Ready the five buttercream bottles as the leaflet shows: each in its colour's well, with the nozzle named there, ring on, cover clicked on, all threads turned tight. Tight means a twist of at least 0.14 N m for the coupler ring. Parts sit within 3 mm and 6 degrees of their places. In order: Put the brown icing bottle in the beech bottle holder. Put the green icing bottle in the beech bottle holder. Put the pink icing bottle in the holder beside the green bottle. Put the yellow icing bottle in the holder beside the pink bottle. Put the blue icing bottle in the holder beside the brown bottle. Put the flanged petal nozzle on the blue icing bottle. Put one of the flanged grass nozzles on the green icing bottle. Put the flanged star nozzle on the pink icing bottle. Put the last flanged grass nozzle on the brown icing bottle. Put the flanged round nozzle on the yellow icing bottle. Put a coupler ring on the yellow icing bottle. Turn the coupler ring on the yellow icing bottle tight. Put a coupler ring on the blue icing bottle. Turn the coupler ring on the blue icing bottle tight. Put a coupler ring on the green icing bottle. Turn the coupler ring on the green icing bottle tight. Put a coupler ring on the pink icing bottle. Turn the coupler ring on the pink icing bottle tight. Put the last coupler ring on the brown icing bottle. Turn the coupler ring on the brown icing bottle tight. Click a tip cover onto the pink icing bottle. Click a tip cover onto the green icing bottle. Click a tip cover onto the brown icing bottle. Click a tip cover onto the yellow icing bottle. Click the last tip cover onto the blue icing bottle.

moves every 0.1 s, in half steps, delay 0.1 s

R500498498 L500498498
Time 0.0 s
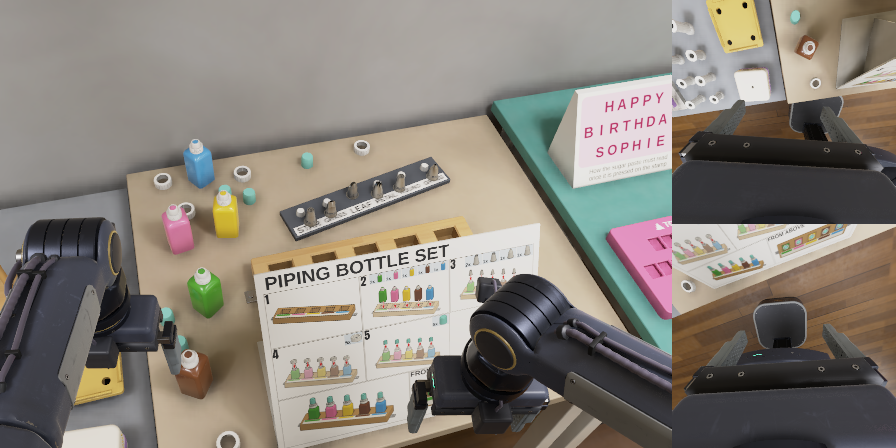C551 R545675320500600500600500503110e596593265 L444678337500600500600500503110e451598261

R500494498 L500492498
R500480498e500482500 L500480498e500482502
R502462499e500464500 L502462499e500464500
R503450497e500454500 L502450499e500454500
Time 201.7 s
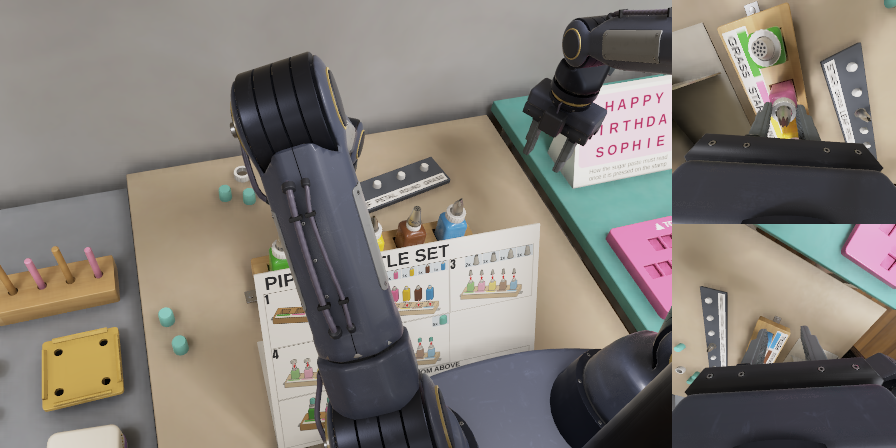C551 R596682437500600500573500431047e612580373 L506711414500600500527500596034e490596361

L501500498500616500500
L501500498500616500500
L500500500500618500500e462522498
L500500500500618500500
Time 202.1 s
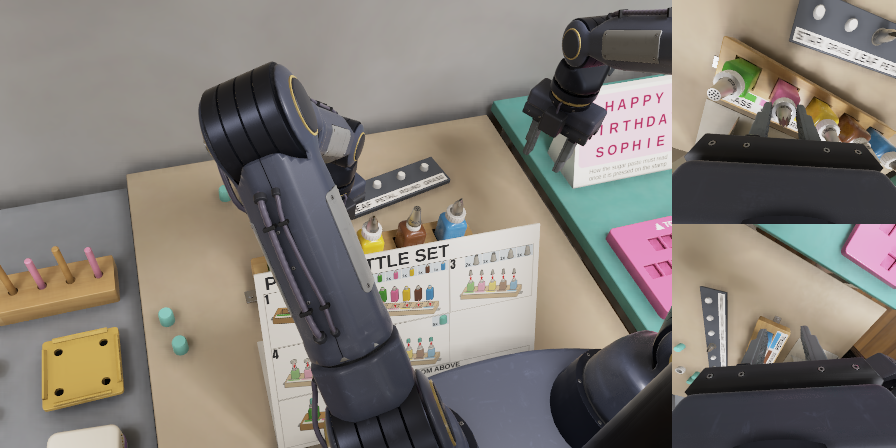C551 R596682437500600500573500431047e612580373 L506711414500600500589500545034e483600360

L498500499500614500500
L501500498500616500500
L501500498501618503500
L501500498501618503500e469524499
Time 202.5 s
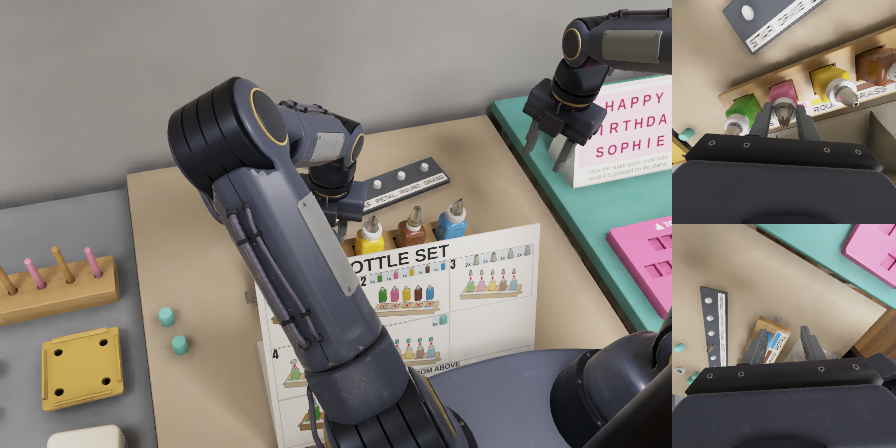C551 R596682437500600500573500431047e612580373 L507711414501600500593499464034e477604359

L498500499502618501500
L498500499500618500500
L500500500502616501500
L503500499502618501500
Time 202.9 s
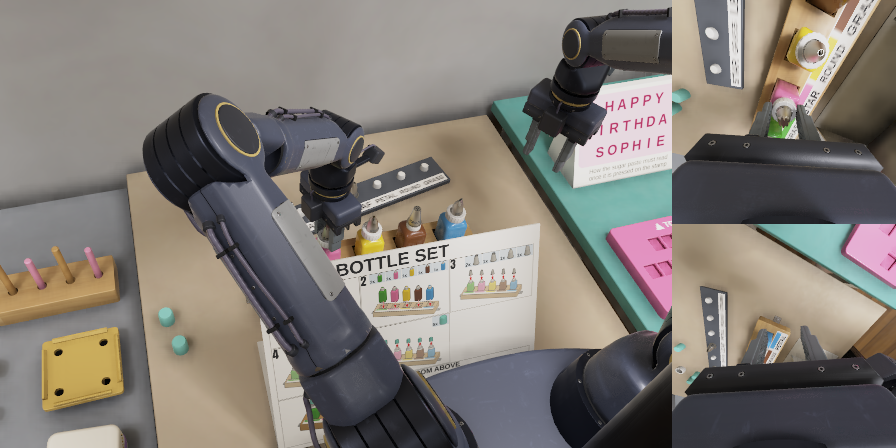C551 R596682437500600500573500432047e612580373 L506711414500600500527499404034e471609359

L501500498502618501500e476526498
L501500498502618501500
L501500498501618498500
L501500498500618500500
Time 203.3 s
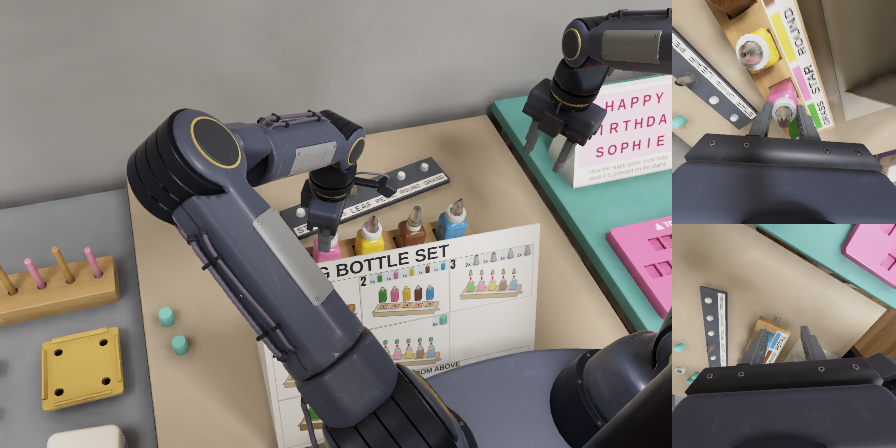C551 R596682437500600500573500431047e612580373 L507711414500600500446500416034e466614358

L501498498500610500510e479528500
L501498498500572500500
L501498498500526500500
hold
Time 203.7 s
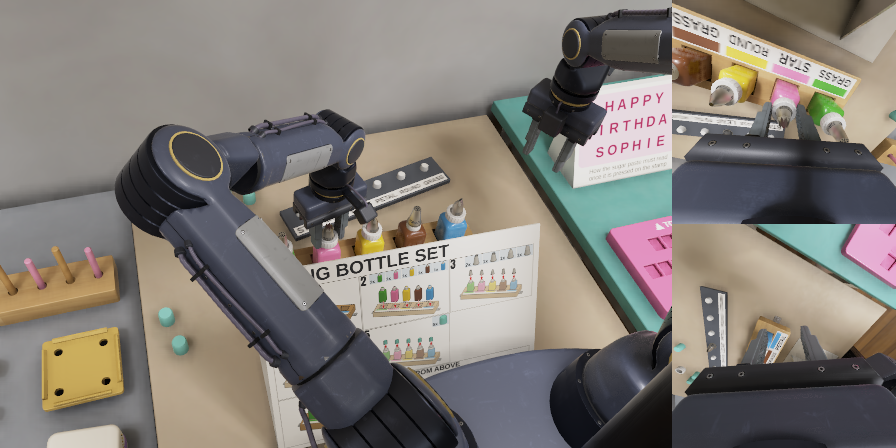C551 R596682437500600500573500431047e612580373 L507711414500600499412500453034e464617358

hold
hold
L501500498500492500500
L501500498502454501500
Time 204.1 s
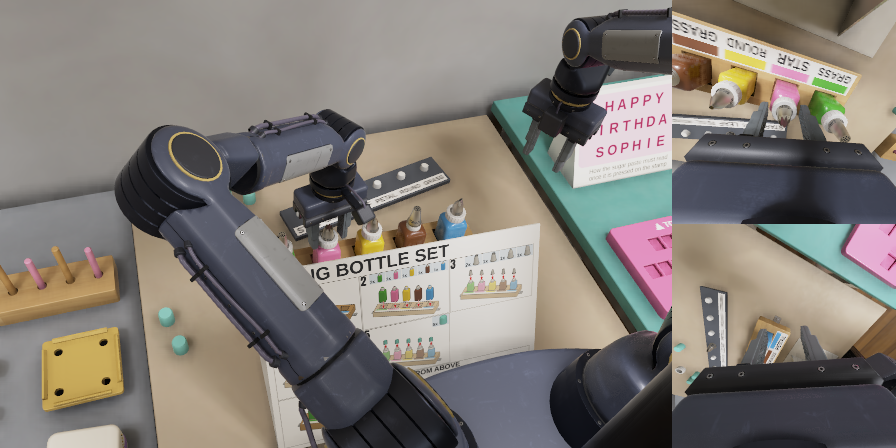C551 R596682437500600500573500431047e612580373 L507711414500600499412500453044e464617358

L501498498502412501500
L501498498500388500500
L501498498501382498500e517480502
L501498498500384500500
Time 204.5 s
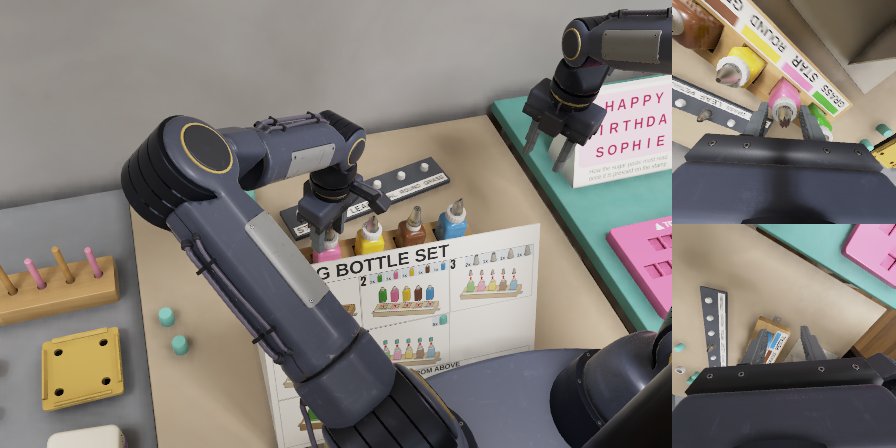C551 R596682437500600500573500431047e612580373 L507711414500600500465500406044e467612359

L499498497500384500500
L501498498500382500500
L501498498500382500500e523480503
L501498498500382500500
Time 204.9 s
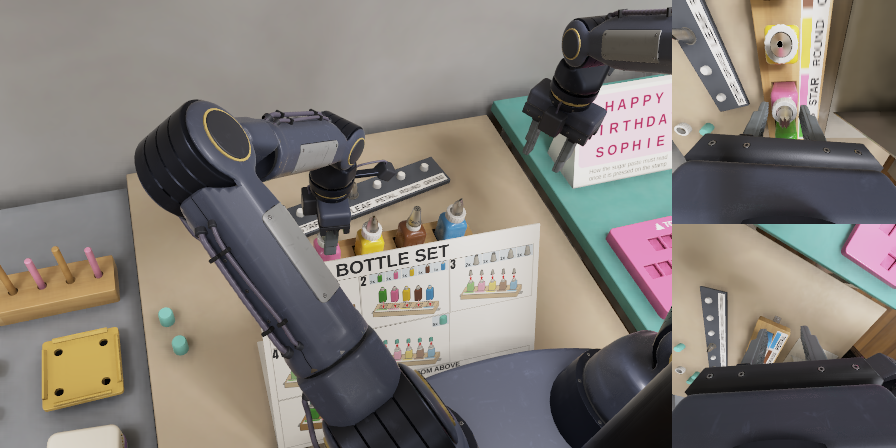C551 R596682437500600500573500431047e612580373 L507711414500600500546500411044e472607359

L501500498500386500500
L501498498500384500500
L501498498500382500500
L501498498500384500500e527484505
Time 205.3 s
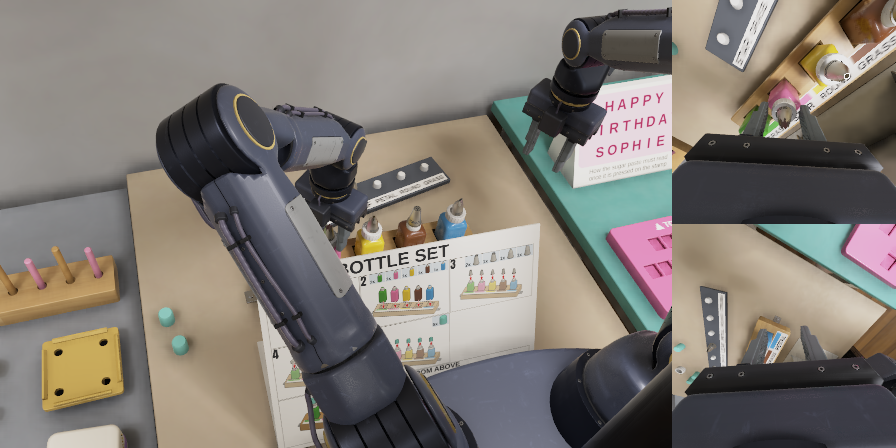C551 R596682437500600500573500431047e612580373 L507711414500600500594500465044e479602360

L499498497500386500500
L501498498500386500500
L501498498500384500500
L501498498500382500500
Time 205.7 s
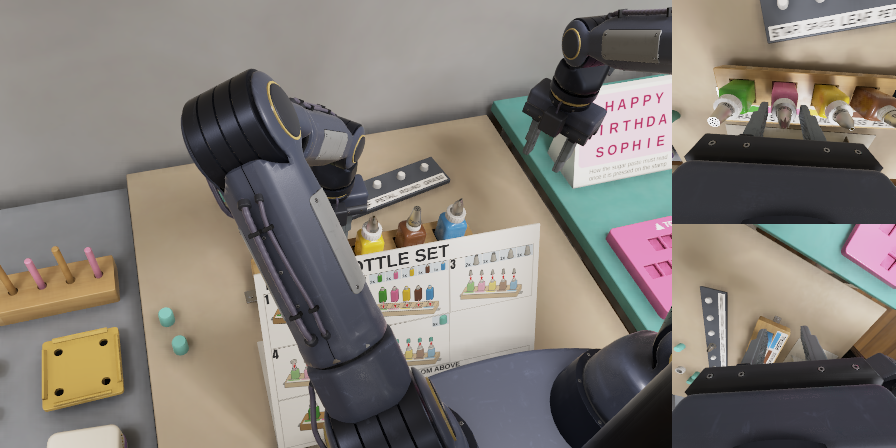C551 R596682437500600500573500431047e612580373 L507711414500600500590500544044e485599361

L501498498500382500500e531488506
L501498498500382500500
L499500497500384500500
L501498498500384500500
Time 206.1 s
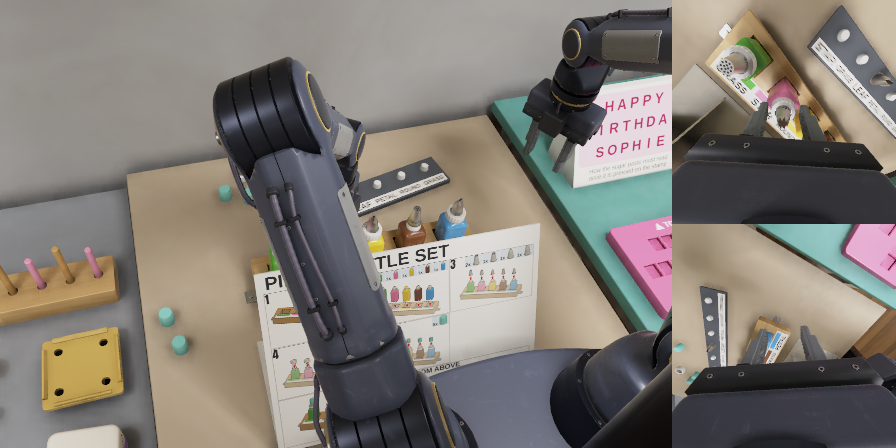C551 R596682437500600500573500431047e612580373 L507711414500600500517500599044e492596361

L501498498500382500500
L501498498500384500500e536492506
L501500498500384500500
L499500497500386500500
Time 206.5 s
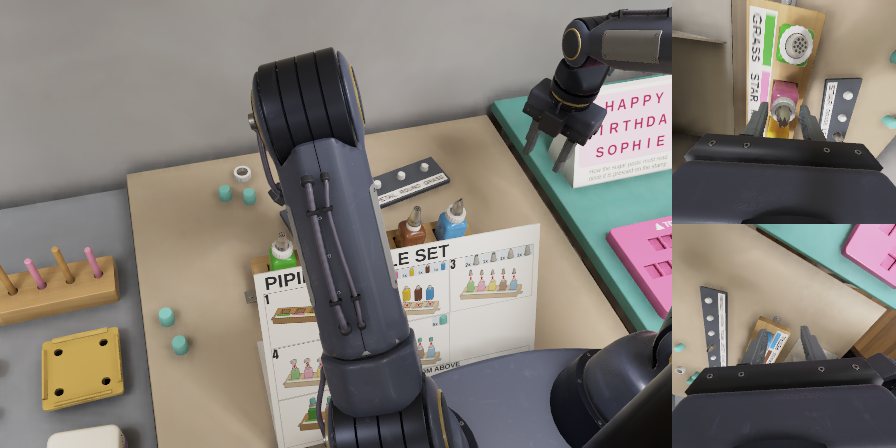C551 R596682437500600500573500431047e612580373 L507711414501600500447501585044e500593362

L499498497499390502500
L501498498499428502500
L501498498500472500500
hold
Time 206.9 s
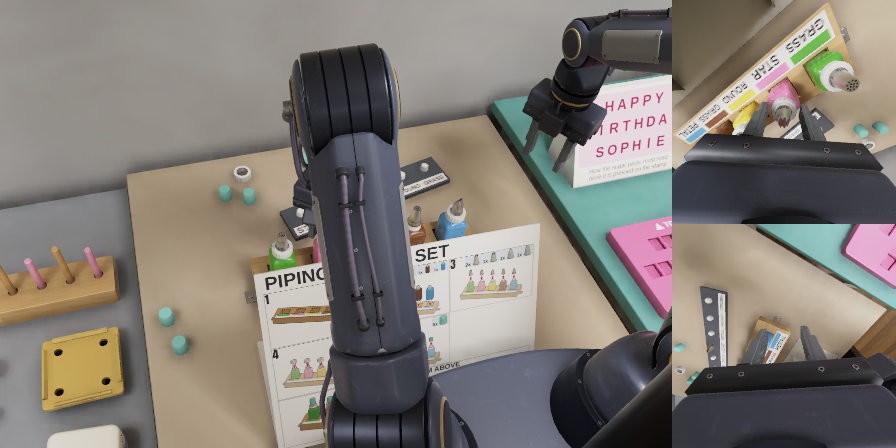C551 R596682437500600500573500431047e612580373 L507711414500600499407500537044e506592363

L499500497502500501460
L501500498502502501460
L501498498500502500460
hold
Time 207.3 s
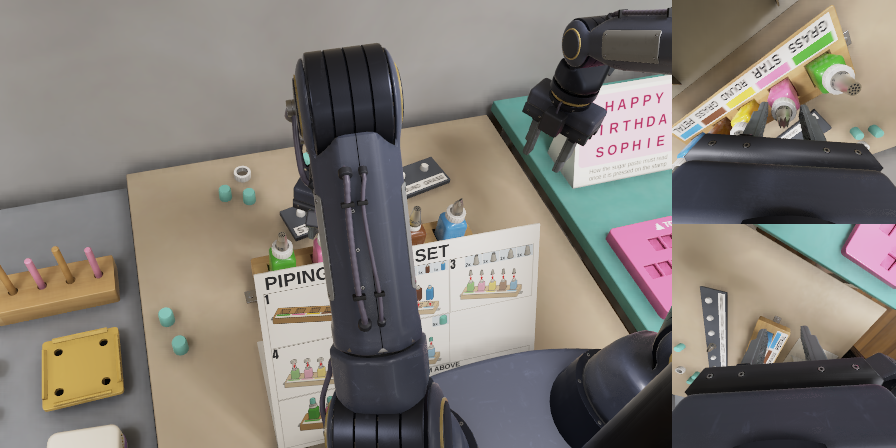C551 R596682437500600500573500431047e612580373 L507711414500600500407500537044e506592363

hold
hold
L501500498500500500465
hold
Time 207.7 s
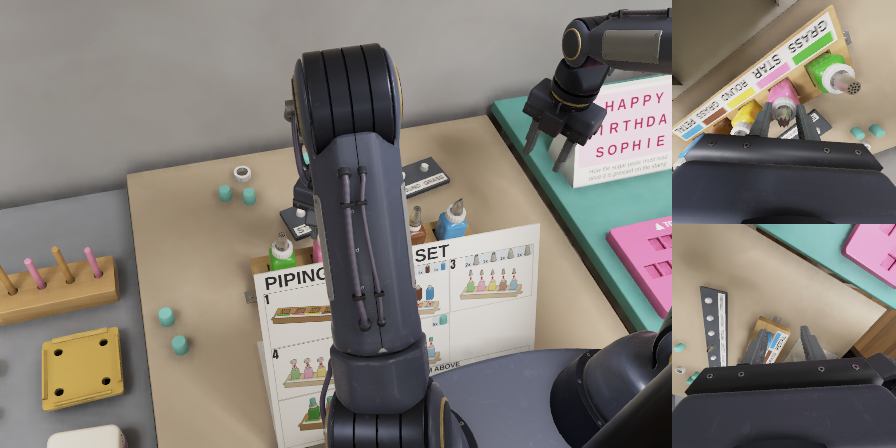C551 R596682437500600500573500431047e612580373 L507711414500600500407500537034e506592363

hold
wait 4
L501500498500542500500
L499500497500586500500
L499500497500606500500
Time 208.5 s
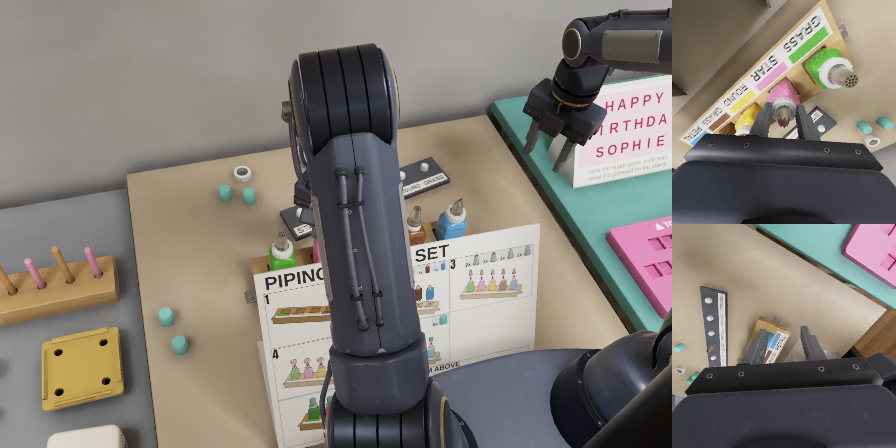C551 R596682437500600500573500431047e612580373 L507711414500600499421500562034e504593363

L499500497500610500500
L499500497500608500500
L499500497500610500500
L499500497500608500500e456514497
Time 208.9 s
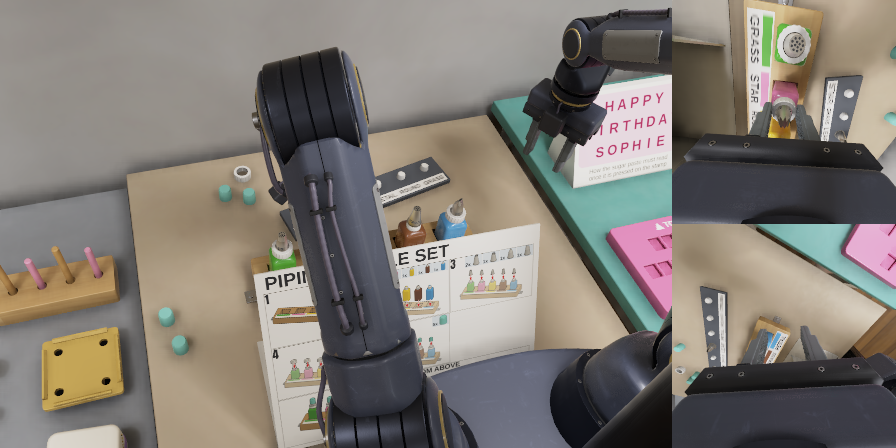C551 R596682437500600500573500431047e612580373 L507711413499600500497500600034e497594362

L498500499500608500500
L498500499500606500500
L498500499500608500500
L498500499500608500500
